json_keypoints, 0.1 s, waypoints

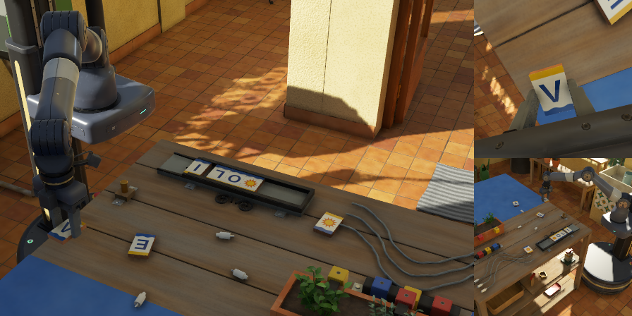R 497 -482 73, 1 -1 -100, 100 6 1, 44. Base. Camera 1416 -1128 962, -49 67 -56, 81 59 0
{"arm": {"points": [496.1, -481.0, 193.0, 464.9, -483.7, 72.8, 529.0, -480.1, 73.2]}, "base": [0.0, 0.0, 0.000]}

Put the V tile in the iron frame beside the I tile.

{"arm": {"points": [490.2, -426.0, 205.1, 464.0, -416.0, 84.7, 519.1, -437.7, 85.5]}}
